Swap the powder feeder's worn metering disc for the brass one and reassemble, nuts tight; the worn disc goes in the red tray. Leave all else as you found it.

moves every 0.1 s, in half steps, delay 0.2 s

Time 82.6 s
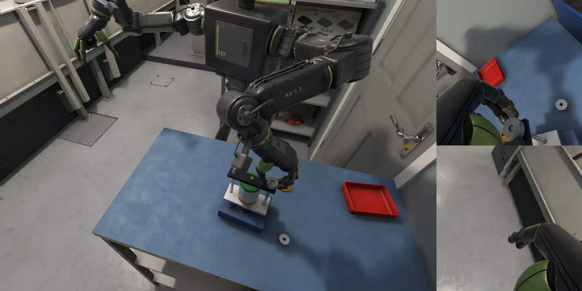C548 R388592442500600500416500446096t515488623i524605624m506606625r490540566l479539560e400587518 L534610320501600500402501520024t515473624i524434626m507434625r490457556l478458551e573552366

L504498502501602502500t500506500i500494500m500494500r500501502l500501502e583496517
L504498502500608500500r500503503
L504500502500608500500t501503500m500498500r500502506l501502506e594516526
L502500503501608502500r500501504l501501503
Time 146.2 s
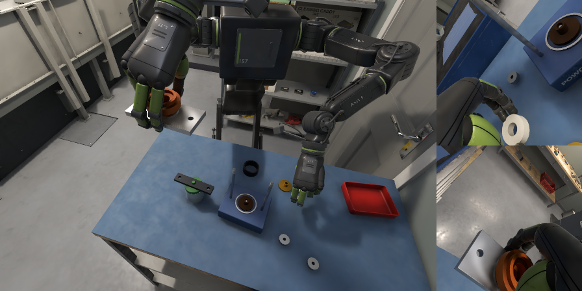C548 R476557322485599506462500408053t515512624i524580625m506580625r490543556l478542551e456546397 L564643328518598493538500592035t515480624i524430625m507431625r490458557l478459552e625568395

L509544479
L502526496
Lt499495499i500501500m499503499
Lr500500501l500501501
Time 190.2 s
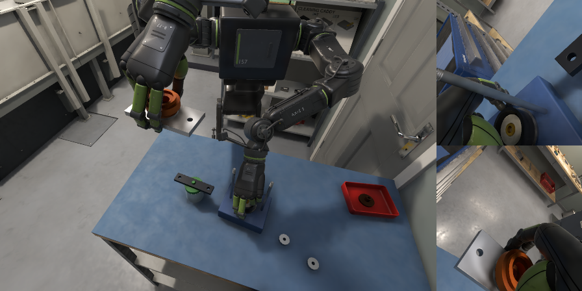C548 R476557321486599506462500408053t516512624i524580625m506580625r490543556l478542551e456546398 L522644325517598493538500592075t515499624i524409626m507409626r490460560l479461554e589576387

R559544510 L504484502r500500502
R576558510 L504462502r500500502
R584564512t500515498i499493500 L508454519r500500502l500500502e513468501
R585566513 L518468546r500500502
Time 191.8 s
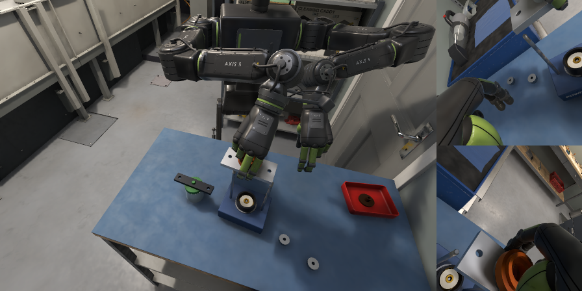C548 R519600326485599506462500408053t515512624i524580626m506580625r490543556l478542551e472567388 L563613346509600498509501600074t515498624i524409626m507409626r490460566l479461559e630556400

L589440515500476507500
L588440517499478506500
L580442517501480504500e543492550
L571450514501482504500e533492543
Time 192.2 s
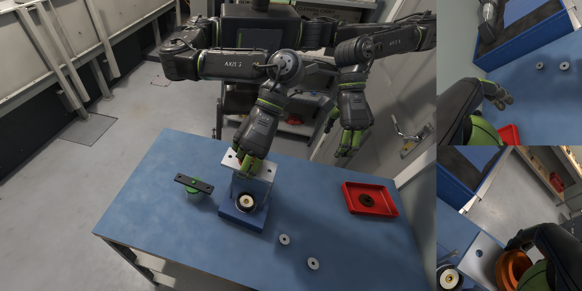C548 R519600326485599506462500408053t515512624i524580626m506580625r490543556l478542551e472567388 L583601349503600499491501600074t515498624i524409626m507409626r490460566l479461559e644553412

L549464510500486503500
R497498502 L518482505
L501496502
L497498502502500499500
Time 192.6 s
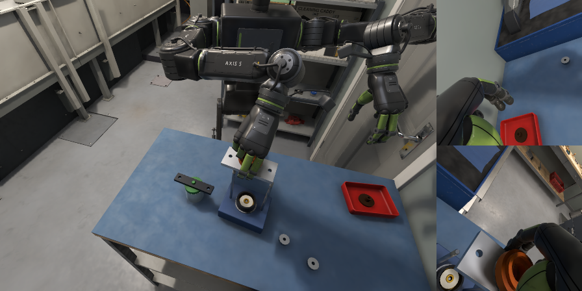C548 R519599326485599506462500408053t515512624i524580626m506580625r490543556l478542551e472567388 L596592352500600499479501598074t515498624i524409626m507409626r490460566l479461559e652552422

L497498502
hold
hold
hold
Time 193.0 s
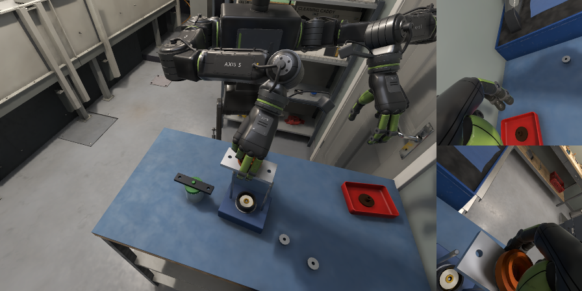C548 R519600326485599506462500408053t515512624i524580626m506580625r490543556l478542551e472567388 L596592352500600500479500598074t515498624i524409626m507409626r490460566l479461559e652552422

R495494503
R492494503 L495496503
hold
hold
hold
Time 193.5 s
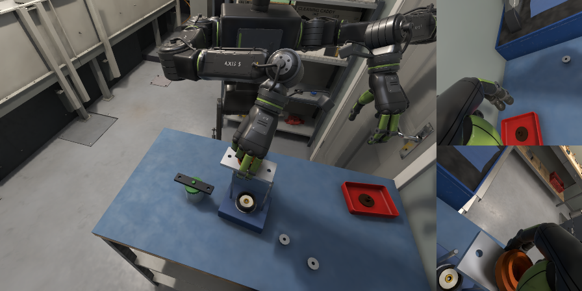C548 R519599326485599506462500408053t515512624i524580626m506580625r490543556l478542551e471567388 L596592352500600500479500598074t515498624i524409626m507409626r490460566l479461559e652552422

R512508499
R523520494499498498500
R521526495
R509524499
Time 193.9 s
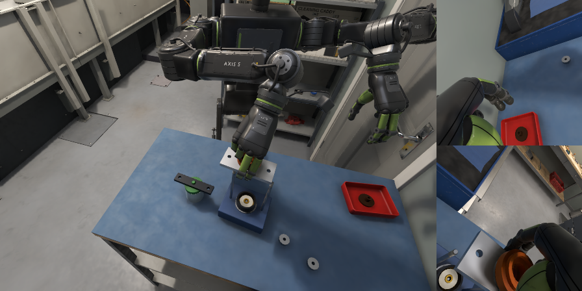C548 R519600326485599506462500408053t515512624i524580626m506580625r490543556l478542551e473567388 L596591352500600500479500598074t515498624i524409626m507409626r490460566l479461559e652552422

R501514502 L497498502
hold
hold
hold
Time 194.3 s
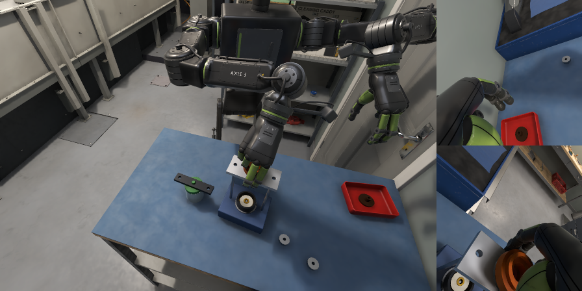C548 R523606325486599506462500407053t515512624i524580626m506580625r490543556l478542551e475570387 L596592352500600500479500598074t515498624i524409626m507409626r490460566l479461559e652552422

hold
R498500501
R498504501
R498506504
R498504504
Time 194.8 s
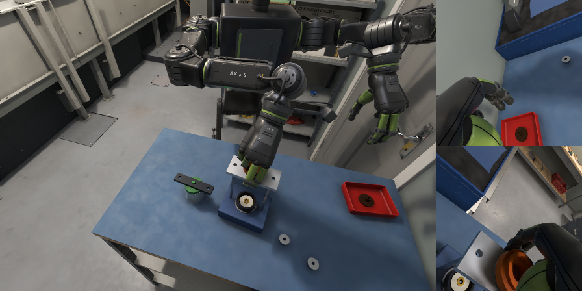C548 R523606325486599506462500407053t515512624i524580626m506580625r490543556l478542551e475570387 L596592352500600500479500598074t515498624i524409626m507409626r490460566l479461559e652552422

R497504502
R497506502
R498502504
hold
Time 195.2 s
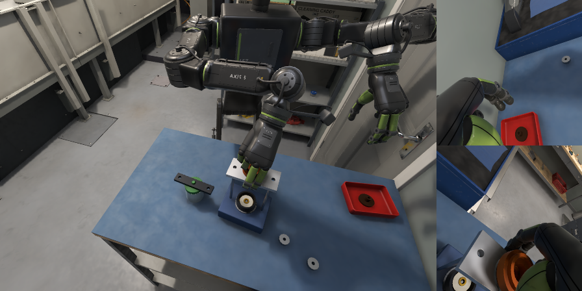C548 R523608325486599506462500407053t514512624i524580626m506580625r490543556l478542551e475571387 L596592352500600500479500598074t515498624i524409626m507409626r490460566l479461559e652552422

hold
R498524504
R498554504
R498572504
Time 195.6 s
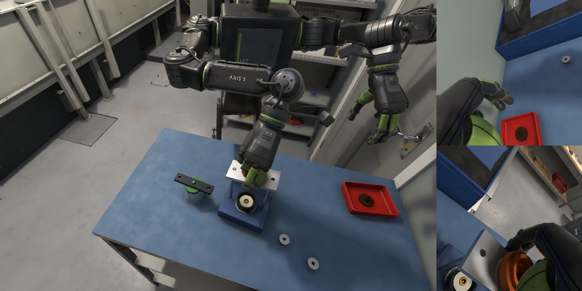C548 R523609325486599506462500407053t514512624i524580626m506580625r490543556l478542551e474573387 L596592352500600500479500598074t515498624i524409626m507409626r490460566l479461559e652552422

R500590503
R501622504e497556502
R500502490500500500500
hold
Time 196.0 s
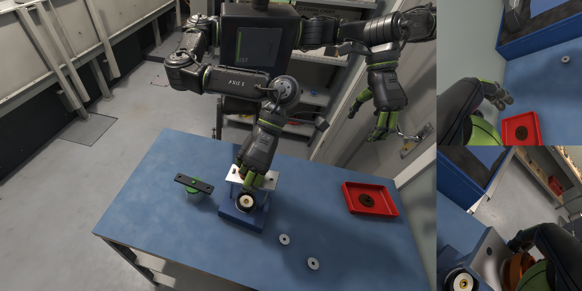C548 R522613325484599502462496408051t516511624i524577626m506578625r491544558l478542551e474575387 L595591353500600499480501598074t515498624i524409626m507409626r490460566l479461559e652552422

R497488492t502516499i500496499m500492499
Rt505518498m500494499
Rt506518499m500496500
hold
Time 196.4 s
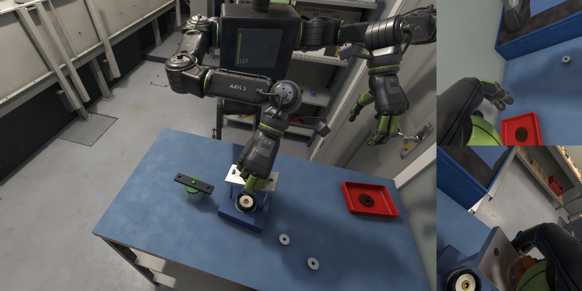C548 R523614323484599503463496407046t512512624i523573625m506574624r490543556l478542551e475576387 L596592351500600500479500598074t515498624i524409626m507409626r490460566l479461559e652552422

Rt504522497i499497499m500493498
R496490498t504523496i499496499
R497490500t504524496
R498490501m499493498
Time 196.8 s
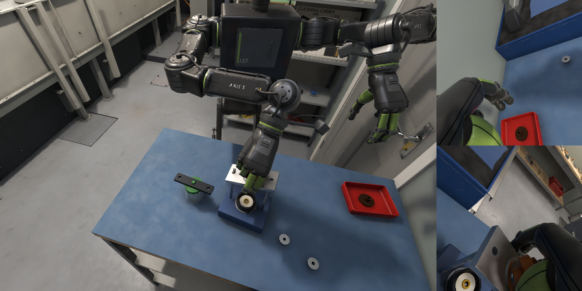C548 R522614324484599502463496407044t515513624i523571624m506574625r490543556l478542551e474576387 L596591352500600500479500598074t515498624i524409626m507409626r490460566l479461559e652552422

hold
R500490500501502502500t504521497
R500488500501502504500 L498496504
R499488498501502504500
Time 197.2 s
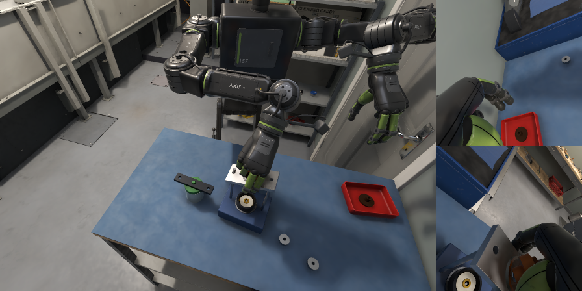C548 R523614324484599503463496407042t515515624i523571624m506574625r490543556l478542551e475576387 L596592352500600500479500598074t515498624i524409626m507409626r490460566l479461559e652552422

R499488498501502504500
R499488498501502504500
Rt505521496m499491497
hold
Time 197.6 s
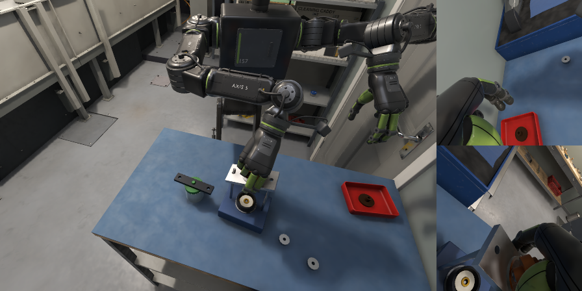C548 R523614324481598504463497407042t515515624i523572624m506574625r490543556l478542551e476575387 L596591352500600500479500598074t515498624i524409626m507409626r490460566l479461559e652552422

R499486498498502501500
hold
hold
R497486500498502497500t505522496i500495500m499490497
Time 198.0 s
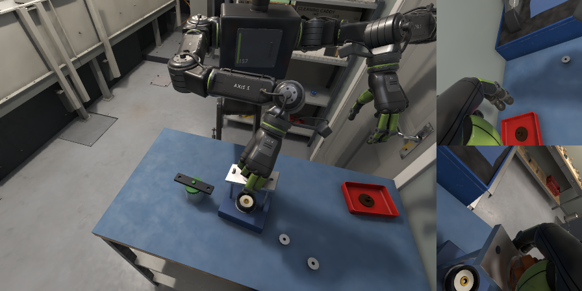C548 R523614324479598505463497407042t515516624i523572624m506574625r490543556l478542551e477575387 L596591352500600500479500598074t515498624i524409626m507409626r490460566l479461559e652552422

R497484500497502495500i500494499
R497484500497502495500t505523495m499489496
R497484500495502493500
R498482501495502493500
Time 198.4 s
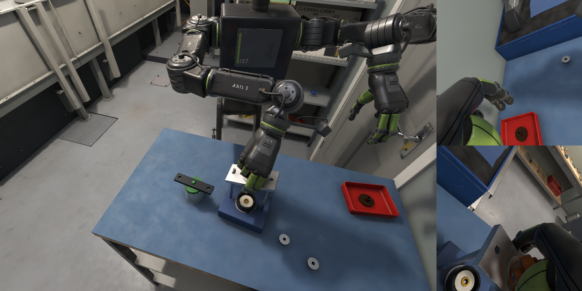C548 R523614325481598504463497407042t516516624i523572624m506574625r490543556l478542551e476575387 L596592352500600500479500598074t515498624i524409626m507409626r490460566l479461559e652552422

R498480501495502493500
hold
hold
R500484500498502501500t505524495i499493499
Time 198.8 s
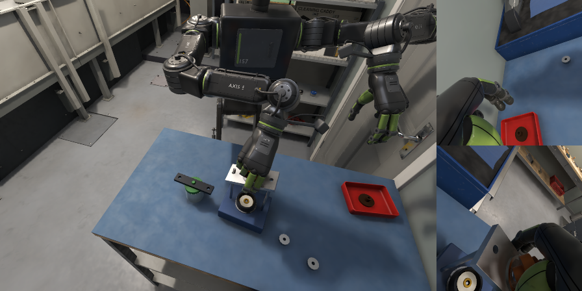C548 R523614325486599502463497407042t516516624i524572624m506574625r490543556l478542551e473576387 L596592352500600500479500598074t515498624i524409626m507409626r490460566l479461559e652552422

R500486500501500504500t505525495i499492499m499488496
R500488500502500506500
R502488499500500507500
R502488499501500509500
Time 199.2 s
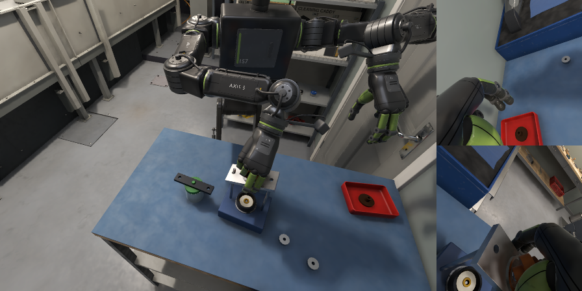C548 R523614325483598504464497407041t517517624i523572624m506574625r490543556l478542551e475576387 L596591352500600500479500598074t515498624i524409626m507409626r490460566l479461559e652552422

R502488499503500508500
R500488500501500504500
R500488500
hold
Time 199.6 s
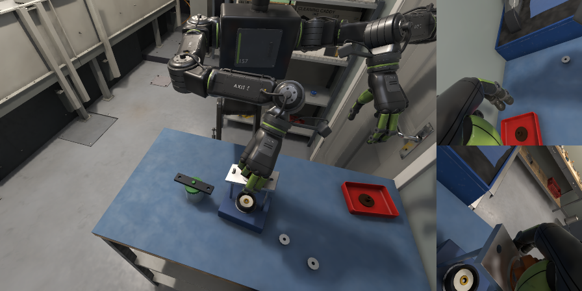C548 R523615325478597505465497407041t517517624i523572624m506574625r490543556l478542551e477575387 L596591352500600500479500598074t515498624i524409626m507409626r490460566l479461559e652552422

hold
R500490500
R503492500500502503500
hold
R503494500500500503500t502525495
R501494502500500503500
hold
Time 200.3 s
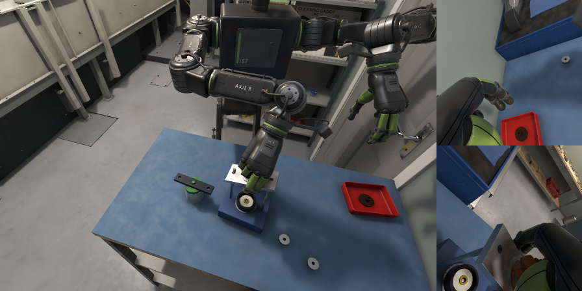C548 R523615325477597505464497407041t517517624i523571624m506574625r490543556l478542551e478575387 L595591352500600500479500598074t515498624i524409626m507409626r490460566l479461559e652552422

hold
R501492502497502502500
R501492502492502503500
R501492502489502505500
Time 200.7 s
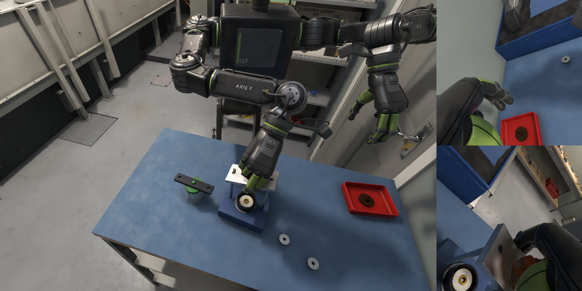C548 R523615325476597505465497406040t517517624i523571624m506574625r490543556l478542551e478575387 L596592352500600500479500598074t515498624i524409626m507409626r490460566l479461559e652552422

R501492502489502505500
R502492503492502503500
hold
hold
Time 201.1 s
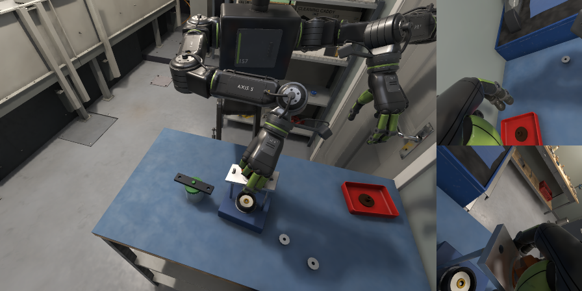C548 R523615324474596501464491407040t517518624i523571624m506574625r490544556l478542551e478575387 L596592352500600500479500598074t515498624i524409626m507409626r490460566l479461559e652552422

R502492503500500500500t502533490i499488497m500483492
R501492502506500498500t502536489i499487497m500481492
R501492502508498497500t502539487i499484496m499478491
R501490502507498495500
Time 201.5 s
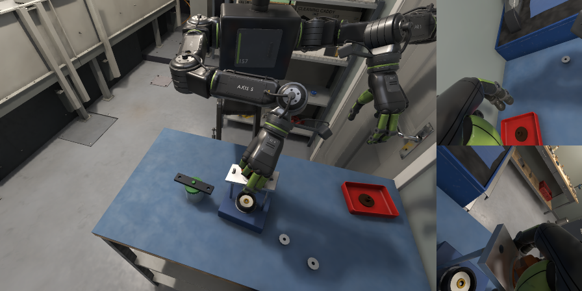C548 R523615324474597502464492407038t518519624i523570624m507573625r490544556l478542551e478575387 L596592352500600500479500598074t515498624i524409626m507409626r490460566l479461559e652552422

hold
R503486500502500499500t500539487m499482493
R504484502
R504482502
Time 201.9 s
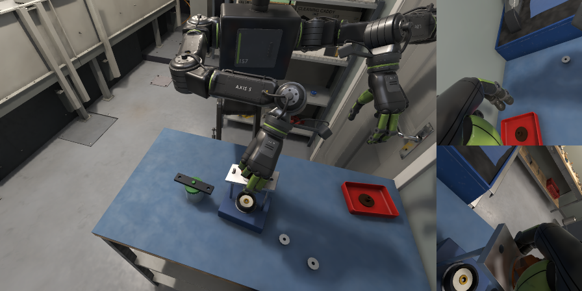C548 R523615324476597506465497406036t519518624i523569624m506571624r490544556l478542551e478575387 L596592352500600500479500598074t515498624i524409626m507409626r490460566l479461559e652552422

R503480500
hold
R504476502
hold
hold
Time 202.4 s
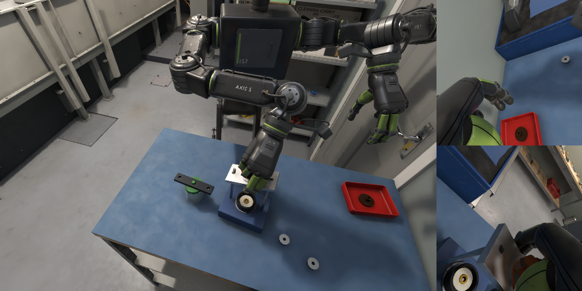C548 R523615325476597506465498406037t519518624i523569624m506571624r490543556l478542551e478575387 L595592352500600500479500598074t515498624i524409626m507409626r490460566l479461559e652552422

R504474502
R504472502
R506470501500500503500
R506468501
R506466501
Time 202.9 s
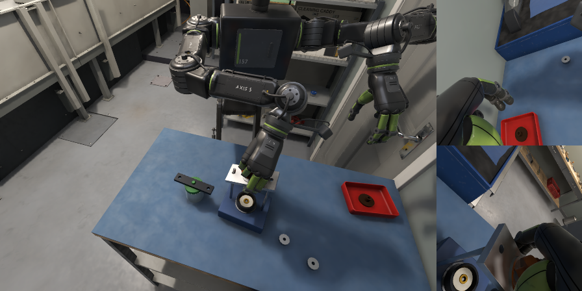C548 R523615325476597507465498406037t519518624i523570624m506571625r490543556l478542551e478575387 L595592351500600500479500598074t515498624i524409626m507409626r490460566l479461559e652552422

R506464501
hold
hold
R503464500
R501462502
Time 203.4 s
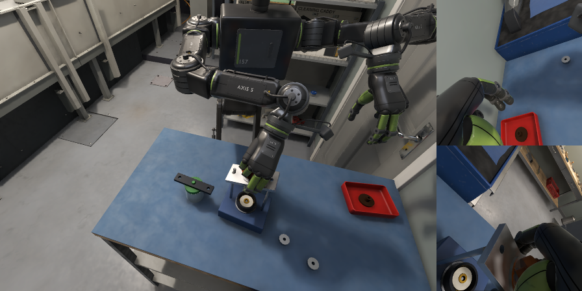C548 R523615325474596508465498406037t519518624i523570624m506571625r490543556l478542551e479575387 L595592351500600500479500598074t515498624i524409626m507409626r490460566l479461559e652552422

R501460502
R500458500
R500458503
R500456503
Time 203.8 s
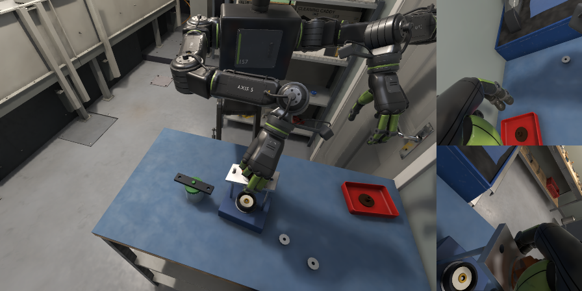C548 R523615325474596508465498406038t520518624i523570624m507572625r490543556l478542551e479575387 L596592351500600500479500598074t515498624i524409626m507409626r490460566l479461559e652552423

hold
R501458504
hold
hold
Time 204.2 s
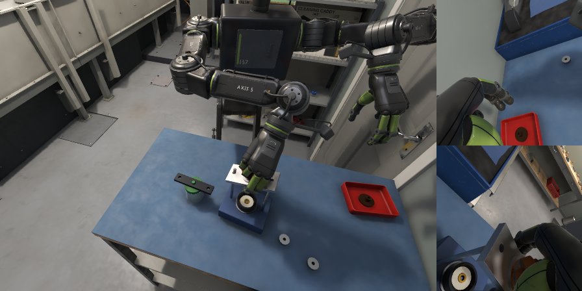C548 R523614324475596508465498406038t520518624i524571624m507572625r490543556l478542551e479575387 L596592351500600500479500598074t515498624i524409626m507409626r490460566l479461559e652552423

hold
hold
hold
hold
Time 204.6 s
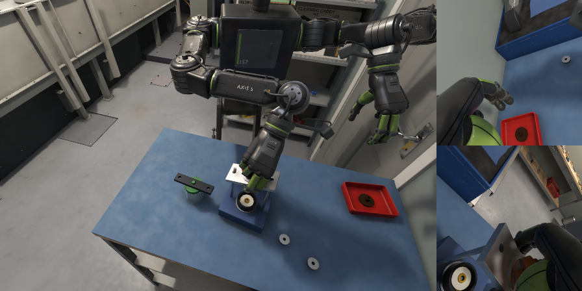C548 R523614325475596508465499406038t520519624i524571624m507572625r490543556l478542551e479575387 L596592351500600500479500598074t515498624i524409626m507409626r490460566l479461559e652552423

hold
hold
hold
hold
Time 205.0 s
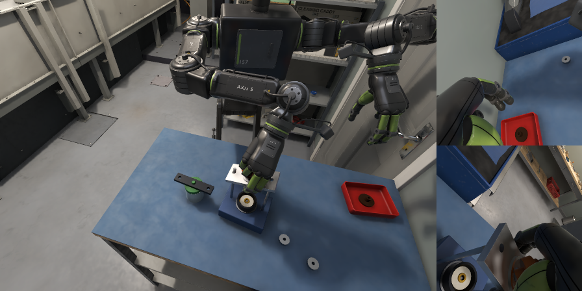C548 R523614325475596508465499406038t520519624i524571624m507572625r490543556l478542551e478575387 L596592351500600500479500598074t515498624i524409626m507409626r490460566l479461559e652552423

R500462503
R500464503
R500466503
R501468502
R500472503
R500476503e513484498
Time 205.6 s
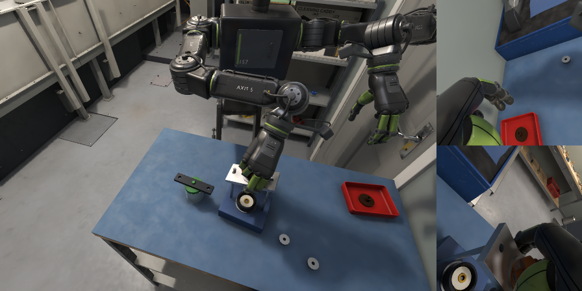C548 R523614325475596508465498406038t520519624i524571624m507572625r490543556l478542551e478575387 L596592351500600500479500598074t515498624i524409626m507409626r490460566l479461559e652552423

R498480501
R498484501
R498488501m499483493
hold
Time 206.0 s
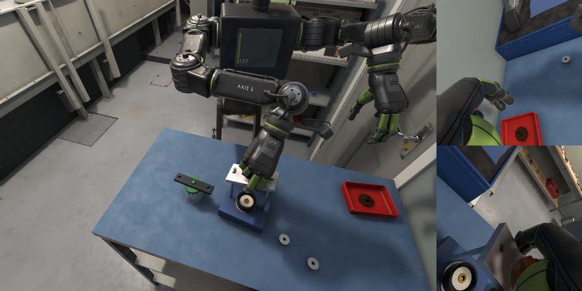C548 R523615325474596507465497406037t520519624i524571624m507572625r490543556l478542551e478574387 L596591352500600500479500598074t515498624i524409626m507409626r490460566l479461559e652552422

R498488501
hold
hold
R498490501t499521495i499492498m499491497
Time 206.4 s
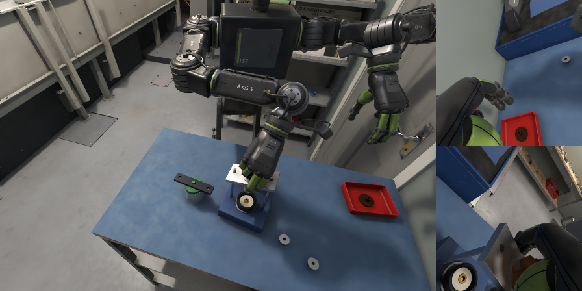C548 R523615325475597506465497406037t520519624i523570624m507571625r490543556l478542551e479575387 L596592352500600500479500598074t515498624i524409626m507409626r490460566l479461559e652552422

R498492501t500501500i500499500m500499500
Rt500498500i500502500m500502500
R500494503t500497500i500504501m500504500
Rt499493500i500511501m500512500r500499502l500499501
Rt496491500i500516501m499514499r500497503l501498505
Rt495491500i500512501m499514499r500498506l500499504
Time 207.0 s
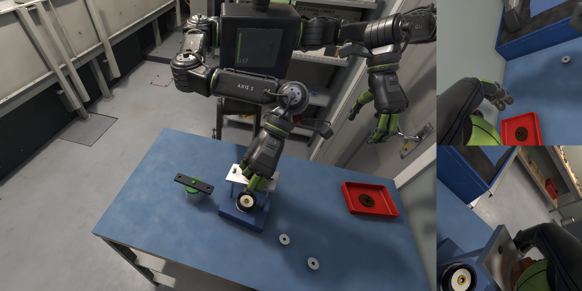C548 R523614324475597506465497406046t520513624i523574625m507576626r490543556l478542551e479574387 L596592352500600500479500598074t515498624i524409626m507409626r490460566l479461559e652552422

Rt496497500i500505500m499505499r500499504l501498504
Rt498501500m500499500r500500503l500499504
Rr500500502l501499504
R498496504500502497500r500500502
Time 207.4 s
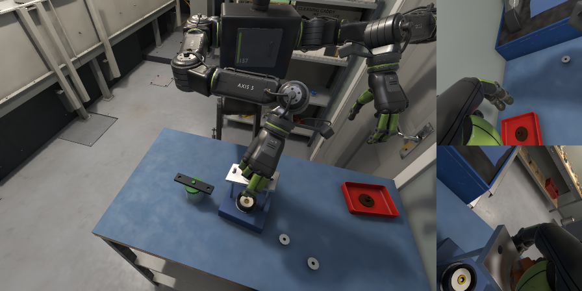C548 R523614324475597506465497406067t516505624i523587626m506589625r490541561l478539555e479574387 L596592352500600500479500598074t515498624i524409626m507409626r490460566l479461559e652552422

R500490503499504496500r500500502
R500488503499504496500r500500502l500500501
R501488504498504494500r500500502
R500488503498504494500
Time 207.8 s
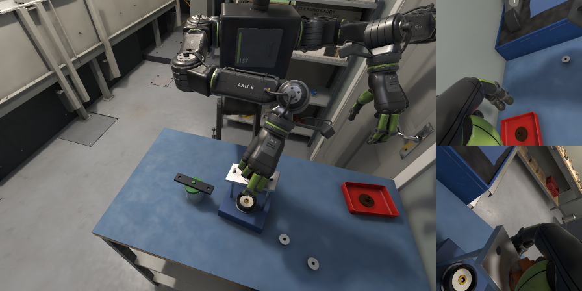C548 R523613324477597507463498407064t515507625i523586625m506586625r490541564l479539559e479574387 L596592352500600500479500598074t515498624i524409626m507409626r490460566l479461559e652552422

R500490503498504494500
R500490503498504494500
R498490504499504496500
R497492502
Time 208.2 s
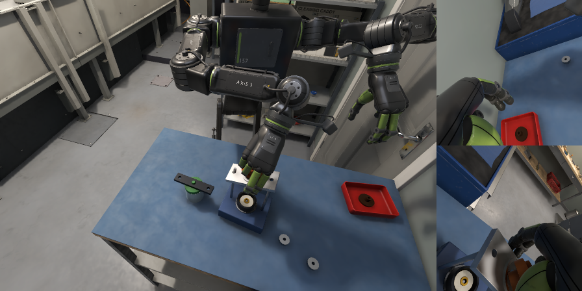C548 R524611325481598506461498408064t515507625i523586625m506586625r490540565l479539559e479574387 L596592352500600500479500598074t515498624i524409626m507409626r490460566l479461559e652552422

R497494502499502498500
hold
hold
hold
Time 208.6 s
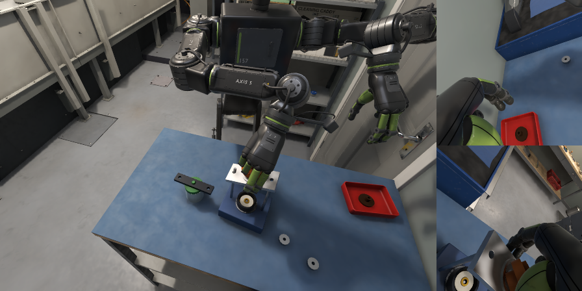C548 R524610325483598506459498409064t515507625i523586625m506586625r490540565l479539559e478573387 L596592352500600500479500598074t515498624i524409626m507409626r490460566l479461559e652552422

hold
R497500502
hold
hold
R497498502
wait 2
R495492503498502494500
R493486505498504490500
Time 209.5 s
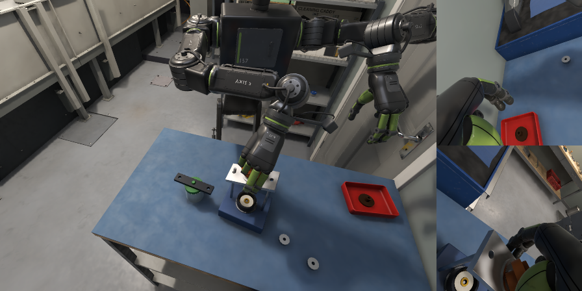C548 R524611325483598506459498409064t515507625i523586625m506586625r490540565l479539559e478574387 L596592352500600500479500598074t515498624i524409626m507409626r490460566l479461559e652552422

R493484507496504488500
R495484506495504486500
R493484505495506486500
R495486506496508488500
